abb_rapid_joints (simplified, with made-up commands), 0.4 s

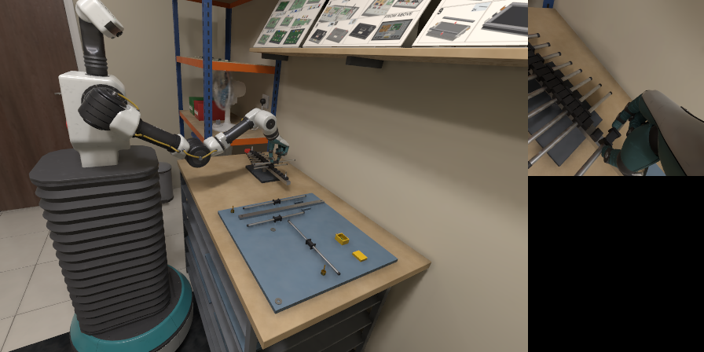R joints 55 -10 69 1 -86 -12, 682 -108 125, -1 -1 -100, 95 31 -1, 16, tips 15 25 124, 15 68 126, 7 44 67, -10 42 59, -22 40 54. Torso joints 329. Base. Camera 106 -1039 542, 44 79 -42, 89 -45 9
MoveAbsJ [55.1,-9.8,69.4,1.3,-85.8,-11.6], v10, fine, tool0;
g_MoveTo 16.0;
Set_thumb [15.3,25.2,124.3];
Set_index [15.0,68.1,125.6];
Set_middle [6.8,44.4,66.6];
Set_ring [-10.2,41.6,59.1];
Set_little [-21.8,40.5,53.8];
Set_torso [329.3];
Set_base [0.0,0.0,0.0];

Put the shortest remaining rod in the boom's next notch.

MoveAbsJ [55.8,-10.7,63.5,3.4,-80.8,-15.3], v100, fine, tool0;
g_MoveTo 0.8;
Set_thumb [15.8,34.7,122.1];
Set_index [16.4,58.6,122.9];
Set_middle [6.8,44.4,64.0];
Set_ring [-10.2,42.8,56.6];
Set_little [-20.9,41.4,52.3];
